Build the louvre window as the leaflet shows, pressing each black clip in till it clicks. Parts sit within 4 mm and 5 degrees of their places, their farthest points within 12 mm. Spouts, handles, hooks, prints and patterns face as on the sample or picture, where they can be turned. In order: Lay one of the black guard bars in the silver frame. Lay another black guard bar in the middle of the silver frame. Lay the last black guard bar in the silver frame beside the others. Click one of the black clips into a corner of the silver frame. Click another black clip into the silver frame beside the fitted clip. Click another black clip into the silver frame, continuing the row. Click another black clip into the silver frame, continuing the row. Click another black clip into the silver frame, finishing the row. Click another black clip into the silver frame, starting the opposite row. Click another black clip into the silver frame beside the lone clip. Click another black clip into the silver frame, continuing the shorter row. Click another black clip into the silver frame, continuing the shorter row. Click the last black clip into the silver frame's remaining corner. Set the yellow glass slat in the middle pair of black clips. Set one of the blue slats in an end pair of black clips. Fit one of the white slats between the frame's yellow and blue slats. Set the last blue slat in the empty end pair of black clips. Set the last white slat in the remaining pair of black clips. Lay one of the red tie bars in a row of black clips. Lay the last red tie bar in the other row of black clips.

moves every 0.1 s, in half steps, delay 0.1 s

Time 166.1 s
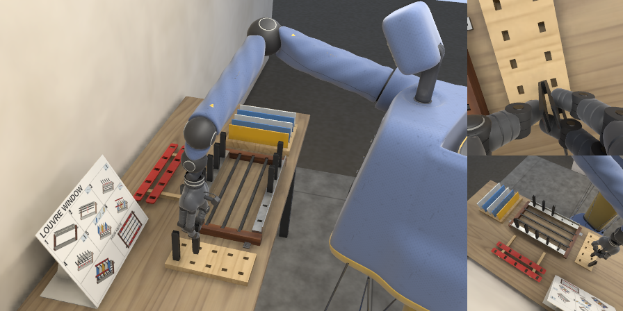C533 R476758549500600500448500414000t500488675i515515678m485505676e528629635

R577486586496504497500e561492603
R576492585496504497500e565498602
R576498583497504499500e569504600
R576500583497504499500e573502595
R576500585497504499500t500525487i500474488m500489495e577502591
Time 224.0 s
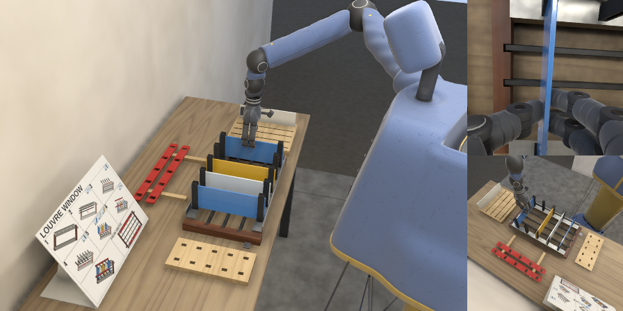C533 R522766686499600493474493404000t500489675i515510677m485510678e621636712

R501498497
hold
R501500497t500522488i500482491m500480490
R501498497t500508497i500494498m500493498
Rt500499500i500501500m500501500
R501496497t500498500i500502500m500502500
R501492497t500497500i500503500m500503500
R500474496t500497500i500504500m500504500
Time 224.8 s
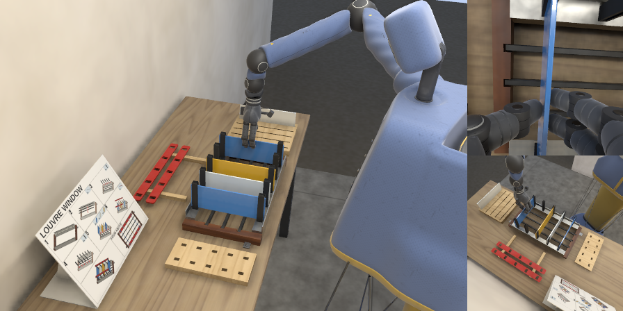C533 R522765686499600493474493404003t500486676i515512678m485512678e621636712

R501452497t500491500i500509500m500510500
R502424504e515464495
R505410515i500506500m500506500e521454492
R513422547e529464496
R521452581e535484503
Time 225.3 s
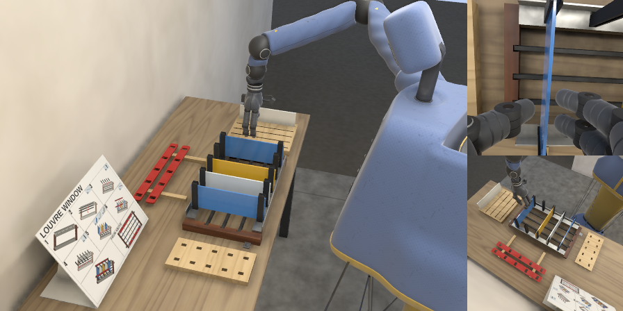C533 R522750689498600493474493404022t500477676i515521678m485522678e624628711

R526480604502500499500e534496505
R527498607504500498500
R526508605
R527512603504500500500
R526516601504500500500e510516506
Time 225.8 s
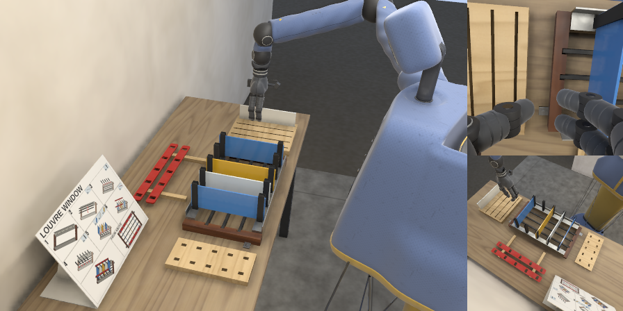C533 R529748716499600494474494404023t500477676i515522678m485522678e633627712

R527518603e502512504
R527518603506502499500
R527518603
R526518601
R527520603504500500500
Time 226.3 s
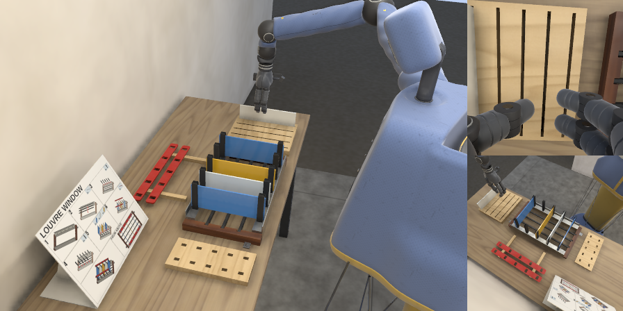C533 R537753744499600496474496404023t500477676i515522678m485522678e636630713

R526520601506500499500e474520502
R526520599e475532504
R521520590e476546505
R521524577e476548505
R515530551
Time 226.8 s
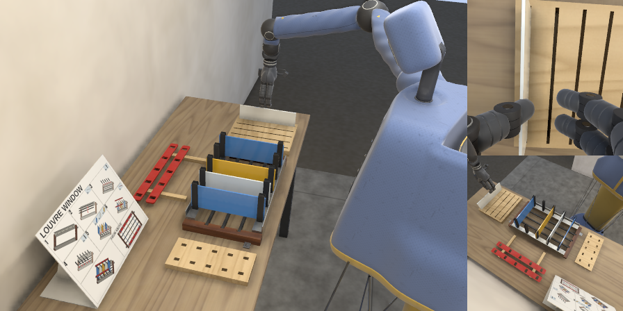C533 R543759768500600498474498404023t500477676i515522678m485522678e632637714

R507530528
R502520508
hold
hold
hold
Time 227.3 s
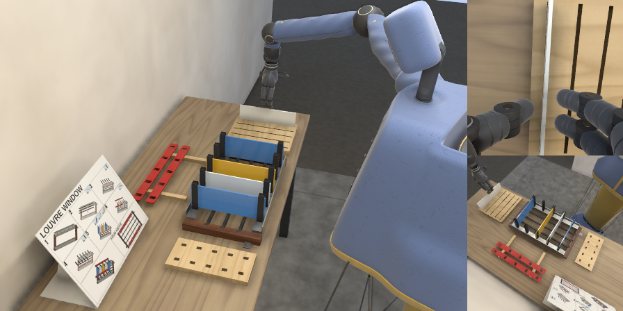C533 R545765776500600499474499404023t500477676i515522678m485522678e629642715

R500510496t500503500i500496500m500496500
R498524496503502501500t500504500i500495500m500495500
R498536496m500495500e488536504
R498538496t500504501i500495500m500495500e491546505
R503534496t500504501i500495500m500495500e488544504
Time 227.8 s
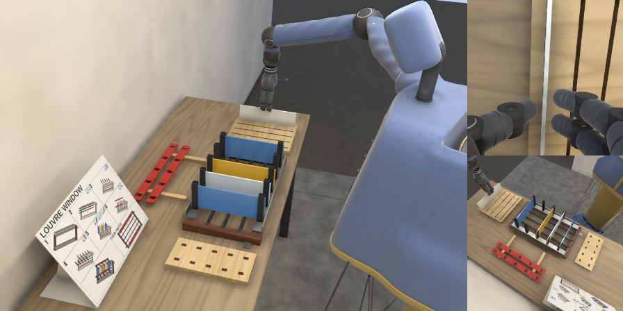C533 R544770776500600500473500404015t500480676i515518678m485518678e629645715

R503524496t500504500i500495500m500495500e487532502
R501512497t500506500i500495500m500494500
R500506496t500506500i500495500m500494500
R501502497500500500500t500505500i500495500m500495500
Rt500506497i500496498m500495497
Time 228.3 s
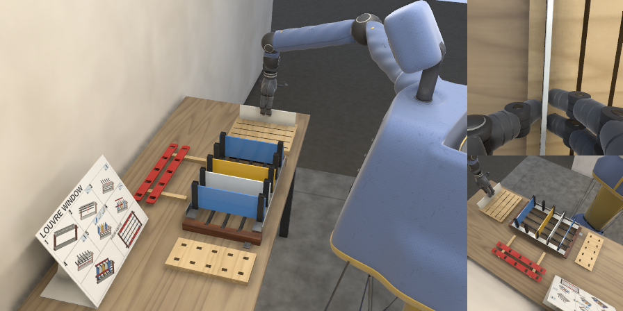C533 R544776776500600500473500404002t500487677i515511678m485511679e629651716

Rt500518491i500487494m500486493
Rt500529483i500479489m500477488
Rt500531481i500476487m500475487
Rm500474487
R502494495
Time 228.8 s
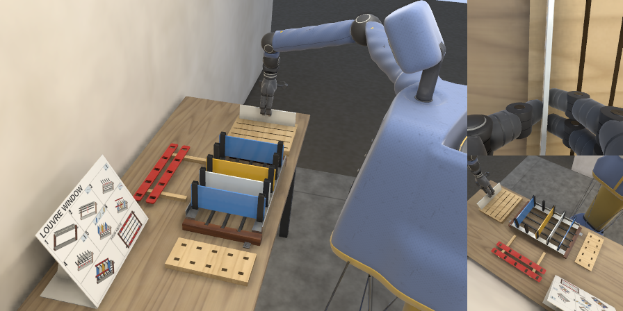C533 R545777776500600500473499404000t500489676i515509677m485510678e629651716

R503476496
R501450497
R499418494
R498394487
R494392465
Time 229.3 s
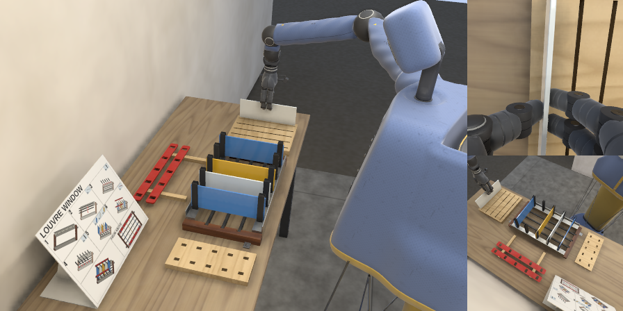C533 R545769776500600500473499404000t500489676i515509677m485509678e631647715

R486404442e508456494
R481424418e508460494
R477438406497500499500
R474452396
R475462394497498499500e503484496
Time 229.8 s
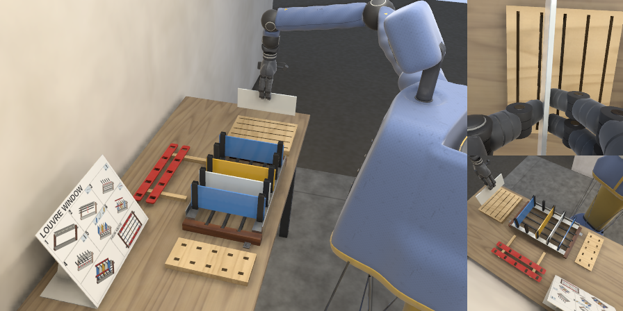C533 R541747760499600500473500404000t500489676i515509677m485509678e637635714

R473470390e493466490
R473472390496500500500e488466490
R473474388e487478493
R473476390e487488496
R473476390e482492496
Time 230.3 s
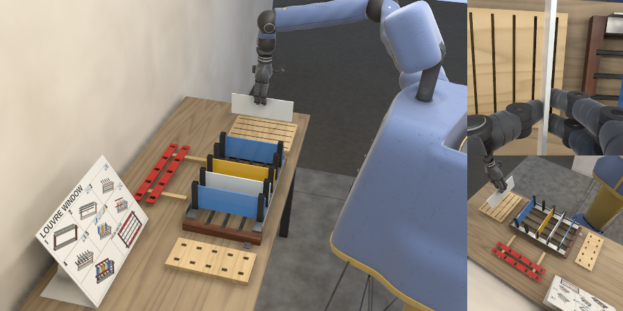C533 R533739730499600498473498404000t500489676i515509677m485509678e638627712

R473474390496498502500e477474489
R473476388e471460483
R473476390e468468485
R473476388497500499500e465484489
R473476390e464490491
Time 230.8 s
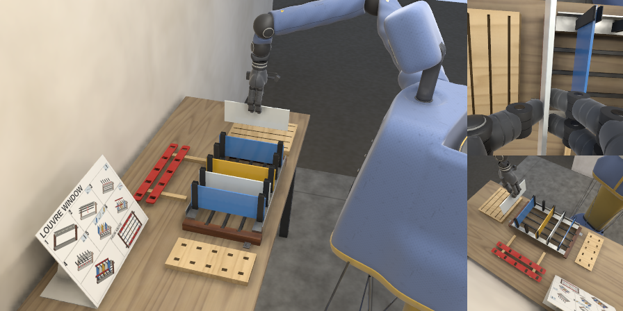C533 R526734702499600498474497403000t500489676i515509677m485509678e633619709

R473476390496500500500e463490489
R475476394e462488488
R477480402e462492488
R480484412e463496489
R483490421497498499500e467500492
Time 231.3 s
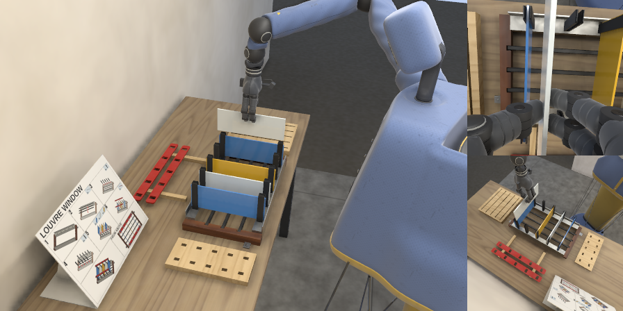C533 R519730676499600496474496404000t500489676i515509677m485509678e623615706

R484498434e470502495
R490512458498500501500e477510498
R496524479e488518504
R501520493
hold
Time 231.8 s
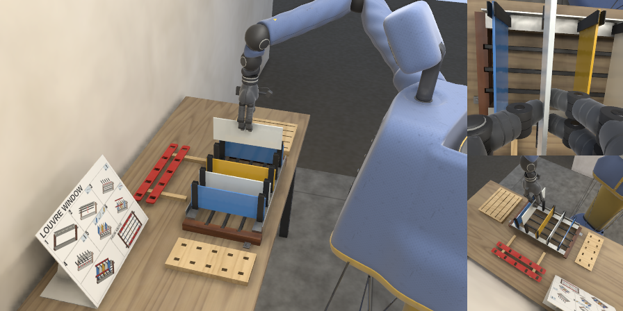C533 R516733665499600495474495403000t500489676i515509677m485509678e615616704

hold
hold
R500504496498500501500
R501512497
R502516499498500501500
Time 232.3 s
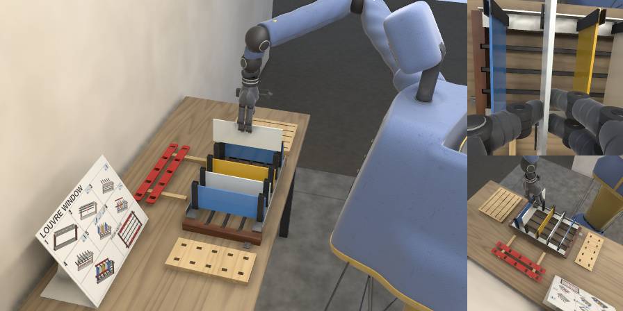C533 R516735664499600494474494404000t500489676i515509677m485509678e615617705

R499514498
R500520496
R500526496
R500542496
R501556497e488534508
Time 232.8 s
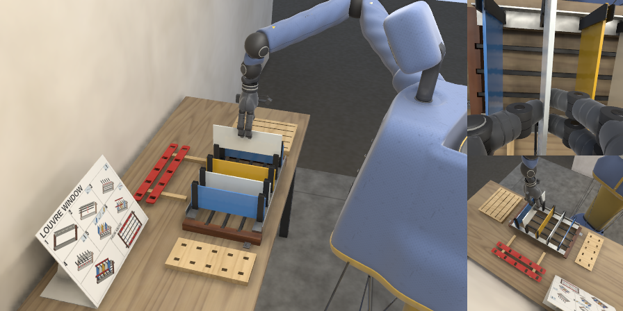C533 R516740665498600493474493404000t500489676i515509677m485509678e615621706

R501566497e486538507
R501562497e488540508
R503558496e488540506
R501548497e492534506
R500538496e494528505
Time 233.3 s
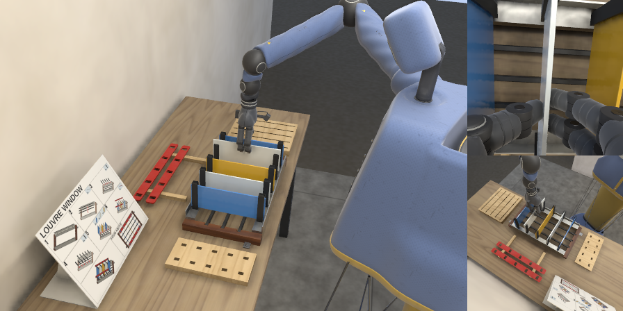C533 R516758665499600493474493404000t500489676i515509677m485509678e611630708

R501528497e496522504
R501518497e497516504
R501512497e499512503
hold
hold
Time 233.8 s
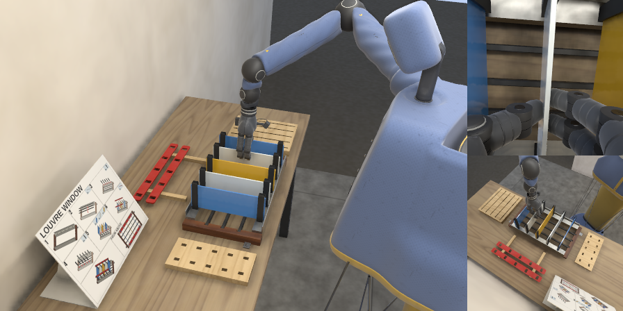C533 R516765664498600493474493404000t500489676i515509677m485510678e609635708

hold
R499498498t500516493i500487495m500486494
Rt500499500i500499500m500499500
R500496496t500499500i500501500m500501500
R500492496t500498500i500503500m500503500
R499474498t500498499i500504499m500504499
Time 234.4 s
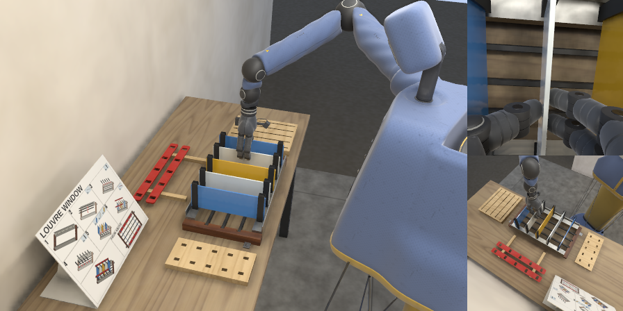C533 R516765664498600494474493404003t500486676i515511678m485511678e609635708

R495450498t500493500i500508500m500509500
R472430498t500484500i500516500m500516500
R447428498500502500500t500483500i500518500m500518500e469464480
R431446497500510500500t500488500i500513500e454474476
R434472498502518499500e452494480
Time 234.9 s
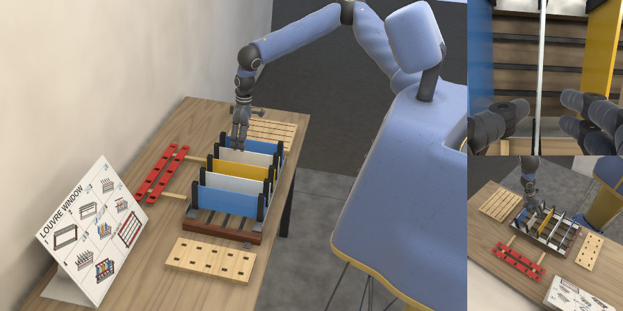C533 R509751665498600493473493404036t500470676i515528678m485529678e607628706

R445488498502528499500m500502500e456506484
R455492500502536499500e461508486
R457494499500538500500
R452498498500538500500
R445500497502540499500
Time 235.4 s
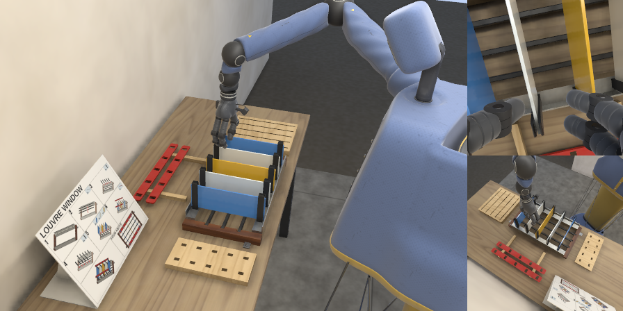C533 R495749666498600494447494415043t500466676i515532678m485532678e596628701

R438502498502540499500
R432504499502538499500
R426504499502538499500e434516466
R423506499502538499500
R420506498502538499500
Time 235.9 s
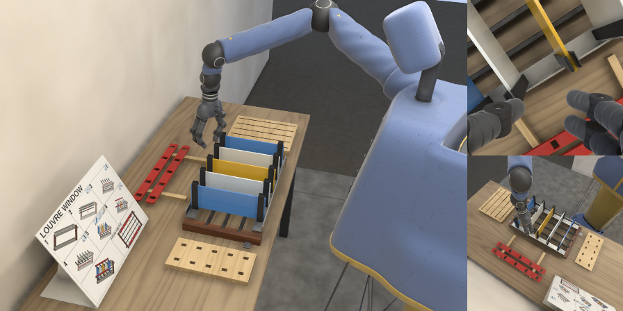C533 R477751666498600496421496439043t500466676i515532678m485532678e582632695

R421508500502538499500
R421508500502538499500e430514450
R423508499503538501500e429502444
R423504499503538501500e431510443
R429506498503538501500e436526449
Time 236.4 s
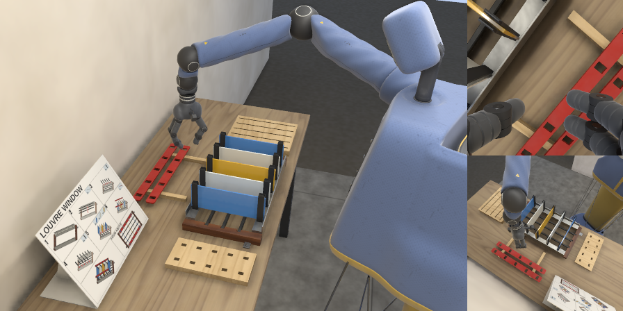C533 R456754667499600497405498470044t500466676i515532678m485532678e564635683

R436510499503538501500
R444510499503538501500
R452512498502538499500
R456510498502538499500e451520448
R459512498502538499500e452516446
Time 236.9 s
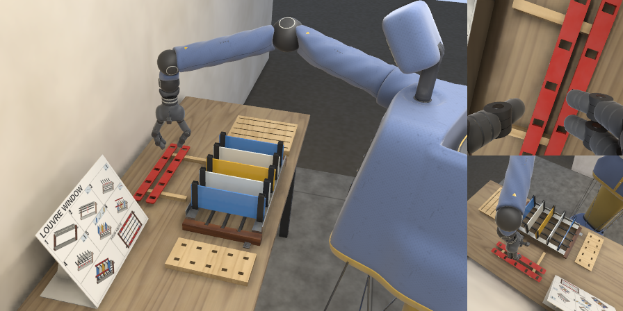C533 R441757668500600498400500504044t500466676i515532678m485532678e549642671

R456516498503532501500e449528443
R452526498503526501500e442548435
R445540498503516501500e435564421
R444552499e433576408
R453566497501500502500e442584413
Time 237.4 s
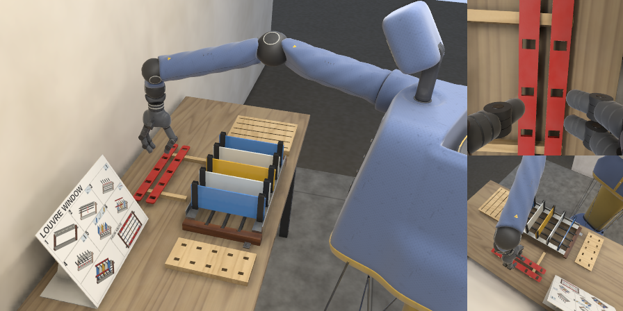C533 R429763668500600499404501527044t500466676i515532678m485532678e536650656

R467572497e453590421
R484566499e468578442
R496554497e481560463
R503528496e489536479
Re492522484
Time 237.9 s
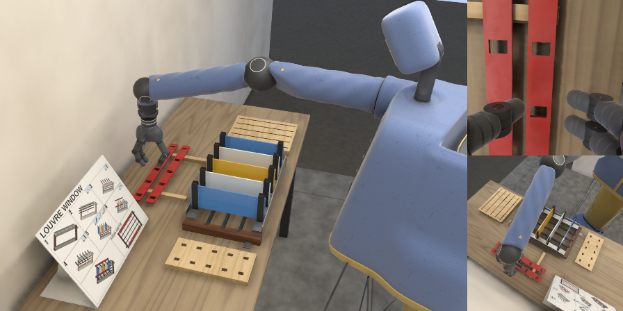C533 R421780668500600499404500527044t500466676i515532678m485532678e526667641

hold
hold
R506512499e491524482
R507526501502498499500e490532476
R508538498e489542474
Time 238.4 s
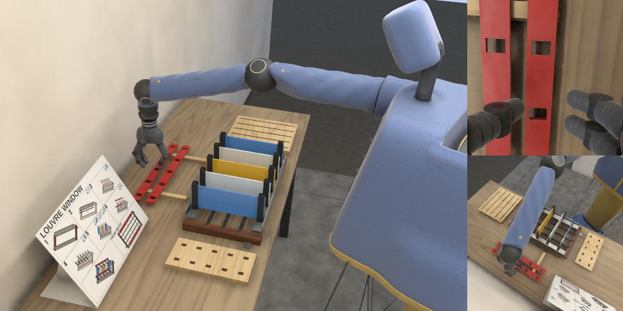C533 R421783669500600499404500527044t500466676i515532678m485532678e526668641

R505540497e489546470
R505532497e490542471
R503518496e489534470
R503512496
R504508496
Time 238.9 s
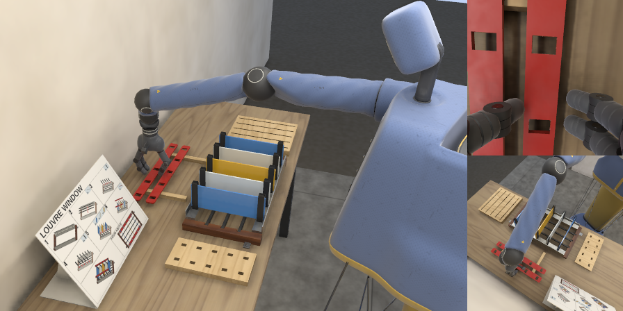C533 R422791669500600500403500526044t500466676i515532678m485532678e525674638

R505504497
hold
hold
hold
Rt500504500i500496500m500495500
hold
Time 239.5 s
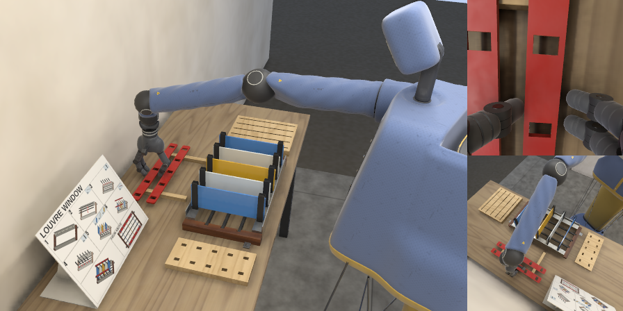C533 R421793669500600500403500526043t500466676i515532678m485532678e524676637

Rt500501500i500496500
Rt500498500i500496500m500496500
Ri500496500m500496500
Ri500496500m500496500
Ri500496500m500495500
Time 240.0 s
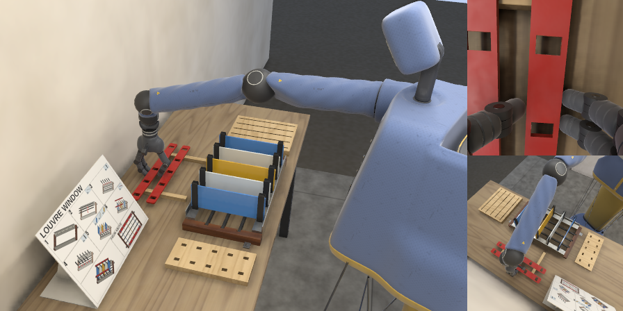C533 R421793669500600500403500526036t500467676i515526678m485526678e524676637

Ri500496500m500495500
Ri500496500m500501500
Ri500496500m500501500
Rt500503499i500499499m500497499
Rt500509498i500495498m500492498
Rt500515496i500491497m500488497
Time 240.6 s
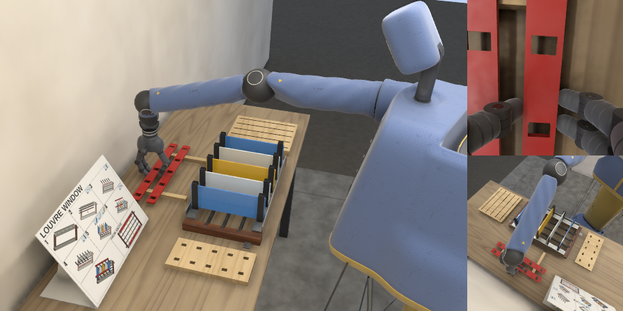C533 R421793669500600500403500526033t500466676i515522678m485522678e524676637

Rt500515496i500490497m500489497
R506486495i500489497
R506464495m500489496
R511434495
R517408494
R527396491
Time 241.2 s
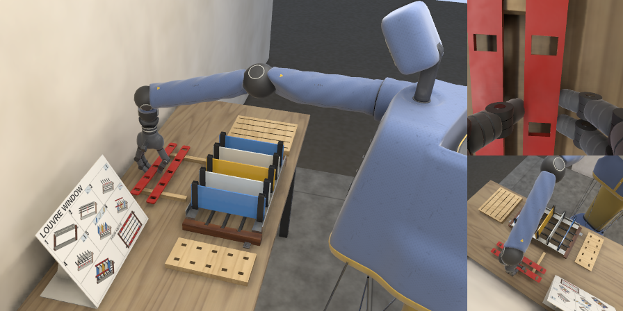C533 R421786669500600500403500526031t500468676i515521678m485521678e526670641

R539396485e533418553
R552406478
R564414472
R574426469501500497500e555428560
R584440466e556424552
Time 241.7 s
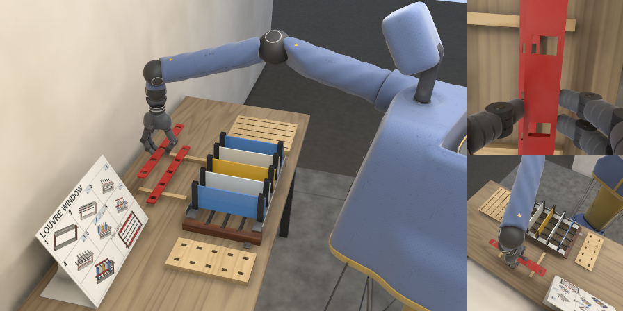C533 R432762665499600501403499526031t500468676i515521678m485521678e539647661

R592454460501500497500e558438552
R597466457501502497500e558460552
R599474457501502497500e557472550
R597478457503500496500e549462536
R594482459e543452523
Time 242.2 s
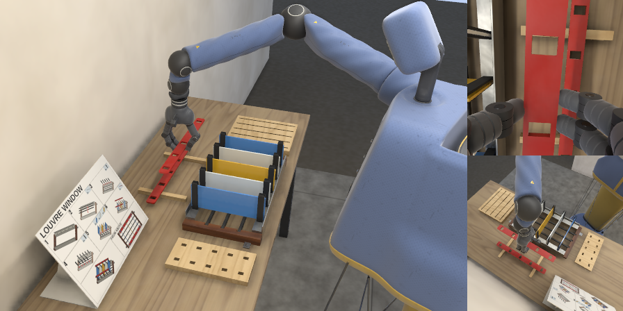C533 R455751655500600503404499527031t500468676i515521678m485521678e557631676

R586488461e537464519
R577498466500500496500e531488522
R566508471e525506523
R548520480e516514519
R527530486e503520510
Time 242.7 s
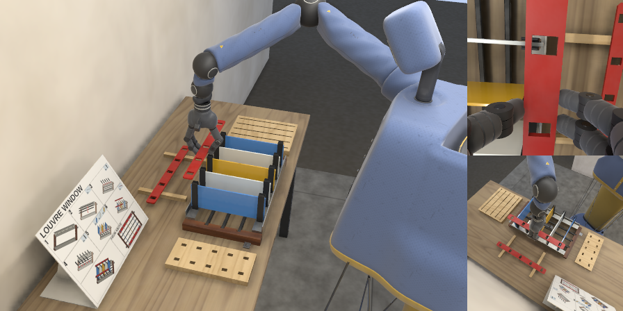C533 R476749646501600505404500526031t500468676i515521678m485521678e568623683

R512526492e496520504
R504512496e493514499
R501500497
hold
hold
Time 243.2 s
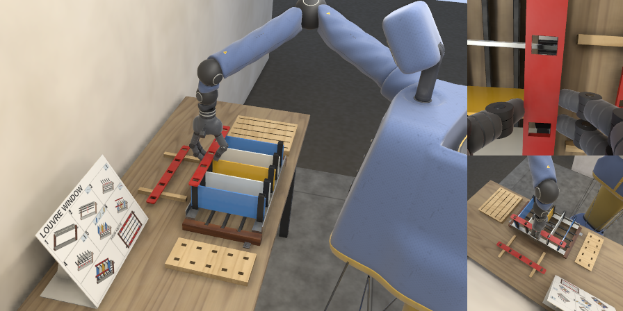C533 R480755645502600504404501526031t500468676i515521678m485521678e569626684

R498502501
R495508503498500501500
R495512503
R497512499
R498512496501500502500
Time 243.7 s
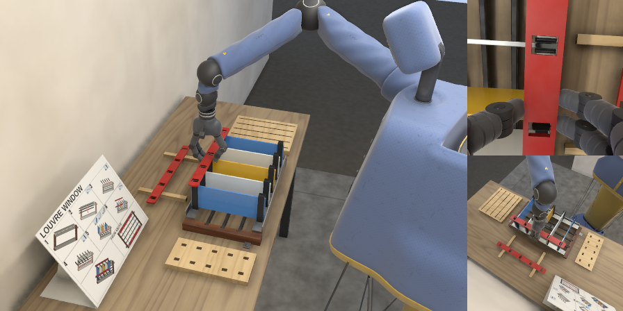C533 R479756646501600503404501526031t500468676i515521678m485521678e569627685

R500512496
R501508497
R501506497
hold
hold
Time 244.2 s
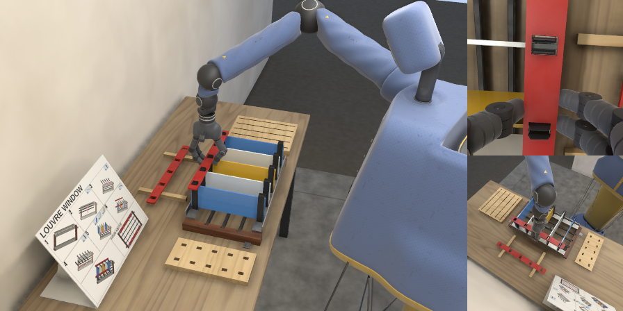C533 R479760646501600503404500526031t500468676i515521678m485521678e568630686

Rt500511497i500492497m500491497
R501498497t500504499i500497499m500497499
R501496497t500499500i500501500m500501500
R501492497t500498500i500502500m500502500
R501476497t500497500i500503500m500503500
R497456499t500496500i500504500m500504500e504476496
R480442510i500504500m500504500e498468487
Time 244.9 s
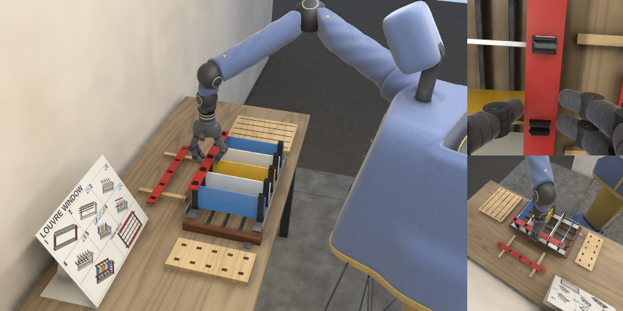C533 R479757646501600503404500526037t500465676i515524678m485524678e569629686

R461446520t500499500i500507500m500507500e486476480
R440480533t500503500i500506500m500506500e470504477
R424516541497500499500e455530473
R422542544e450544472
R423548543498500501500e446550469
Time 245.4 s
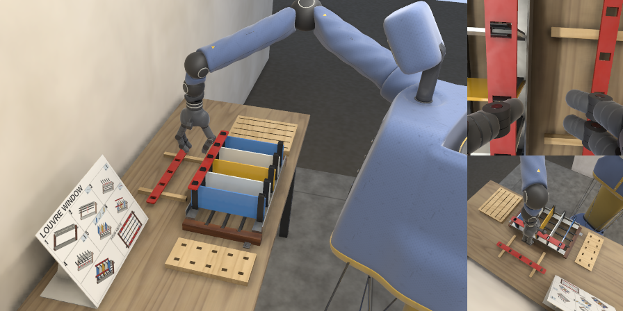C533 R467751653501600502403501526044t500465676i515532678m485532678e564626681

R427552542e444556465
R428554539499500503500e445558463
R431556537
R437558534499500503500
R447560529
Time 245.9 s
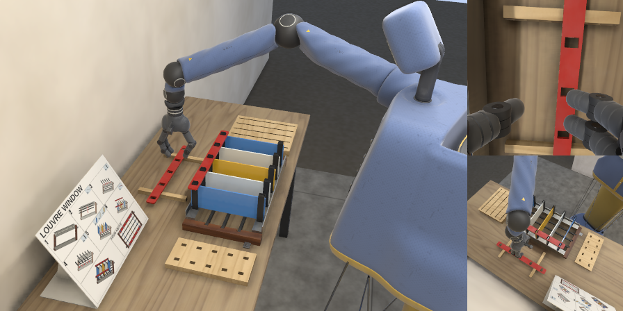C533 R448765664501600500404502526044t500466676i515532678m485532678e550639671

R459560521
R477554512
R490544503
R499524498
hold
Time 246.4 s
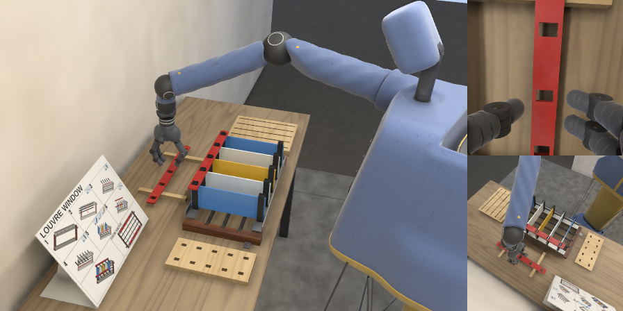C533 R439781670501600499404501526044t500466676i515532678m485532678e542652664

hold
hold
R500512496
R500526496501500502500e489520488
R501538497e489530488
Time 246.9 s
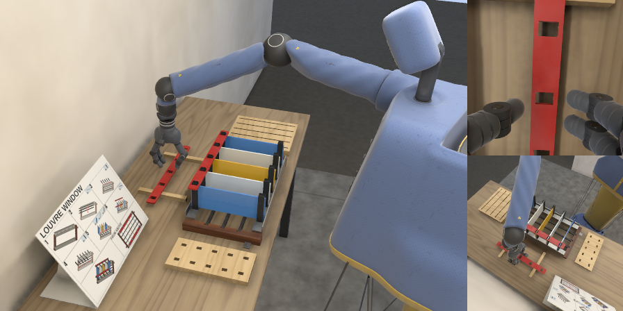C533 R439782670500600499404500526044t500466676i515532678m485532678e542654665

R502536499
R503530496
R503520496
R501512497
R501508497
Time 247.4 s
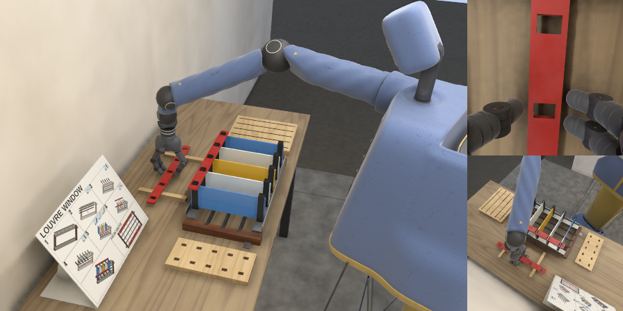C533 R439791670500600500403500526044t500466676i515532678m485532678e541659664

hold
hold
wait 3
R502498499
hold
hold
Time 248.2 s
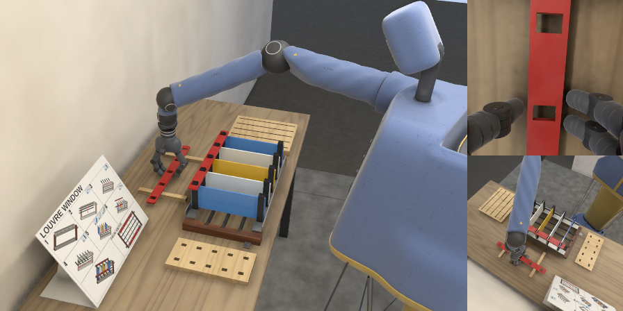C533 R439793670500600500403500526044t500466676i515532678m485532678e541660664

R503496496
hold
Rt500504500i500496500m500496500
Ri500495500m500495500
Rt500504500m500495500
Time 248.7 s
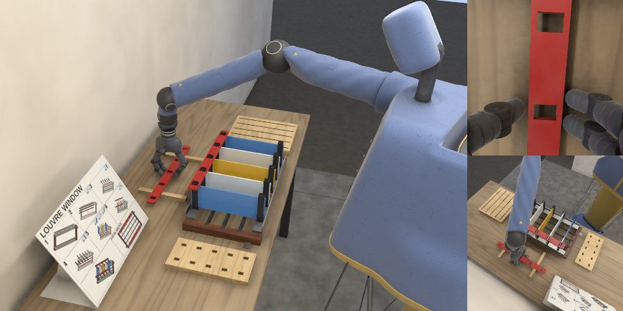C533 R439792670500600500404500526040t500468676i515530678m485530678e541660664

Rt500504500i500495500m500495500
Rt500504500i500495500m500495500
Rt500499500i500499500m500500499
Rt500505499i500497499m500496499
Rt500511497i500493498m500492498
R501494497t500516495i500490497m500489497
R501476497t500514495i500490497
